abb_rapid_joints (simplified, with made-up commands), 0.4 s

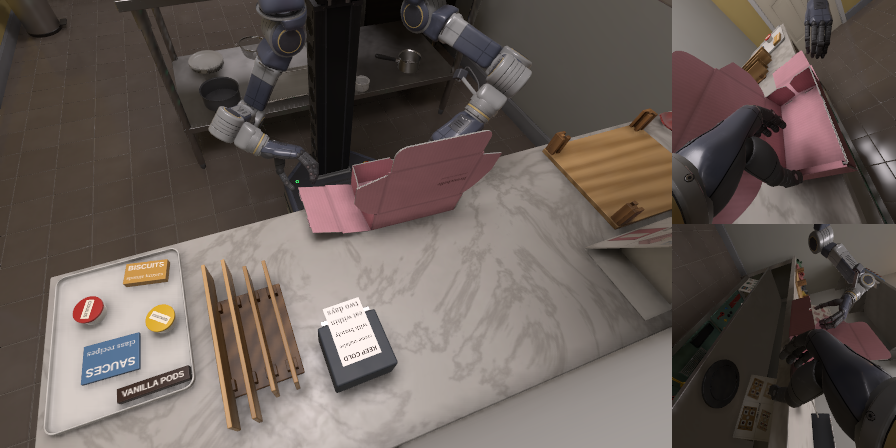R joints 87 30 -55 109 88 -95 -95, 415 -270 830, 59 18 -79, 1 97 23, 44, tips 15 17 124, 21 76 125, 4 76 125, -12 76 122, -28 78 109. L joints 29 79 -61 79 92 -79 -35, 539 49 924, 8 -5 -100, -19 98 -6, 76, tips 15 -2 125, 21 -92 126, 4 -94 126, -13 -92 121, -28 -94 107. Torso joints 439. Base. Camera 1029 -406 1567, -52 20 -83, 33 94 3
T_ROB_R: MoveAbsJ [86.7,30.5,-54.6,108.9,87.7,-95.2,-95.3], v10, fine, tool0;
T_ROB_R: g_MoveTo 43.7;
T_ROB_R: Set_thumb [15.0,17.3,124.4];
T_ROB_R: Set_index [21.1,75.6,125.1];
T_ROB_R: Set_middle [4.2,76.4,125.2];
T_ROB_R: Set_ring [-12.1,76.1,121.6];
T_ROB_R: Set_little [-27.9,78.5,109.2];
T_ROB_L: MoveAbsJ [29.5,79.0,-61.4,78.6,92.3,-79.2,-35.4], v10, fine, tool0;
T_ROB_L: g_MoveTo 75.7;
T_ROB_L: Set_thumb [14.7,-2.1,124.7];
T_ROB_L: Set_index [21.2,-91.8,125.7];
T_ROB_L: Set_middle [4.1,-93.8,125.8];
T_ROB_L: Set_ring [-12.9,-92.0,121.4];
T_ROB_L: Set_little [-27.7,-93.9,107.4];
Set_torso [439.1];
Set_base [0.0,0.0,0.0];

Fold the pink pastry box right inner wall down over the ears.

T_ROB_R: MoveAbsJ [95.2,11.3,-53.1,109.6,76.8,-97.0,-115.1], v200, fine, tool0;
T_ROB_R: g_MoveTo 43.6;
T_ROB_R: Set_thumb [15.2,16.6,124.4];
T_ROB_R: Set_index [21.1,75.7,125.1];
T_ROB_R: Set_middle [4.1,77.1,125.2];
T_ROB_R: Set_ring [-12.1,76.3,121.6];
T_ROB_R: Set_little [-28.2,79.1,109.2];
T_ROB_L: MoveAbsJ [21.8,77.1,-65.4,69.9,91.8,-78.2,-51.5], v200, fine, tool0;
T_ROB_L: g_MoveTo 75.5;
T_ROB_L: Set_index [21.2,-92.1,125.7];
T_ROB_L: Set_middle [4.0,-92.5,125.5];
T_ROB_L: Set_ring [-12.9,-92.3,121.4];
T_ROB_L: Set_little [-27.6,-93.3,107.3];
Set_torso [440.1];
Set_base [0.0,0.1,0.0];
